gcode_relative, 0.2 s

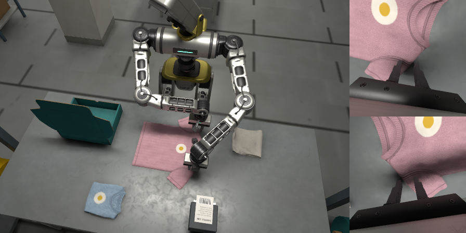R 327 108 36, 0 -5 -100, -1 -100 5, 31. L 553 111 34, 0 -5 -100, 1 100 -5, 31. Base. Camera 1004 83 1207, -53 -8 -84, -15 99 0

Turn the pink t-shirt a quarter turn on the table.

T1 G91 G1 X0.3 Y3.1 Z-5.0 A-0.4 B-0.4 C0.0 S31.4
T2 G91 G1 X1.6 Y0.4 Z-4.1
